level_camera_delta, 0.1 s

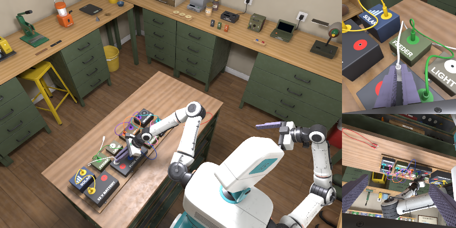R 421 945 631, -72 61 33, -41 0 -91, 128. L -299 1245 673, -70 68 -23, -32 -1 95, 11. Base. Camera 1325, 1 77 63, 100 -1 0

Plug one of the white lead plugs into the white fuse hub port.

R498500502500500500500 L502519501500500496489 B500500500
